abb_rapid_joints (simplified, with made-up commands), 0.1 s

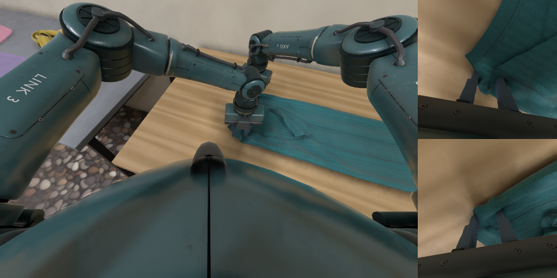R joints 91 11 -126 44 -64 69 62, 610 -173 815, -2 -5 -100, -57 -82 5, 33. L joints 93 -9 -117 74 103 -62 72, 420 -109 816, -2 -5 -100, -11 -99 5, 31. Torso joints 363. Base. Head 0 57. Camera 98 0 1277, 54 0 -84, 0 -100 0
T_ROB_R: MoveAbsJ [91.0,11.0,-126.1,43.8,-63.8,69.3,61.8], v10, fine, tool0;
T_ROB_R: g_MoveTo 32.5;
T_ROB_L: MoveAbsJ [93.4,-8.5,-116.9,74.1,103.4,-62.2,72.3], v10, fine, tool0;
T_ROB_L: g_MoveTo 31.5;
Set_torso [363.0];
Set_base [0.0,0.0,0.0];
Set_head [0.0,57.3];

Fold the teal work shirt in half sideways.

T_ROB_R: MoveAbsJ [91.0,11.9,-126.4,45.3,-64.1,68.6,62.2], v60, fine, tool0;
T_ROB_R: g_MoveTo 26.7;
T_ROB_L: MoveAbsJ [92.9,-9.4,-117.2,73.0,103.2,-62.3,72.3], v50, fine, tool0;
T_ROB_L: g_MoveTo 26.9;
Set_base [0.0,-0.1,0.0];
Set_head [0.1,57.2];
